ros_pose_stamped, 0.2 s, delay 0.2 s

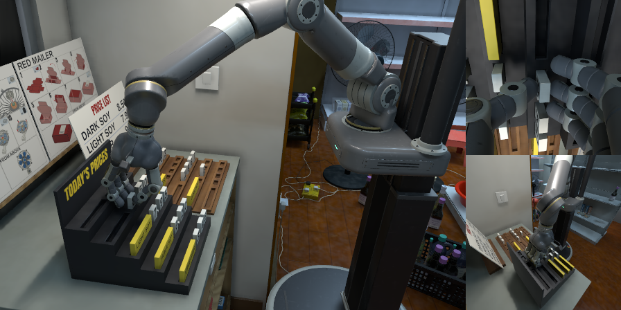R 713 286 1003, 20 -3 -98, 97 -15 20, 12, tips 0 -18 175, 30 17 178, 0 17 178, -30 16 177. Base. Camera 478 1088 1541, -1 -89 -46, -100 -1 4
pose: {position: {x: 0.7133, y: 0.2855, z: 1.0033}, orientation: {x: 0.755, y: 0.648, z: 0.065, w: 0.077}}
gripper: {position: 0.0118}
thumb: {thumb_x: 0.0000, thumb_y: -0.0182, thumb_z: 0.1754}
index: {index_x: 0.0303, index_y: 0.0167, index_z: 0.1776}
middle: {middle_x: 0.0000, middle_y: 0.0169, middle_z: 0.1782}
ring: {ring_x: -0.0303, ring_y: 0.0157, ring_z: 0.1774}
base: {forward: 0.0000, left: 0.0000, turn_left: 0.000}

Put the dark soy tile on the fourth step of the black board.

pose: {position: {x: 0.7129, y: 0.2850, z: 1.0113}, orientation: {x: 0.755, y: 0.648, z: 0.065, w: 0.077}}
gripper: {position: 0.0159}
thumb: {thumb_x: 0.0000, thumb_y: -0.0206, thumb_z: 0.1755}
index: {index_x: 0.0303, index_y: 0.0183, index_z: 0.1776}
middle: {middle_x: 0.0000, middle_y: 0.0191, middle_z: 0.1782}
ring: {ring_x: -0.0303, ring_y: 0.0184, ring_z: 0.1774}
base: {forward: -0.0002, left: 0.0000, turn_left: 0.000}
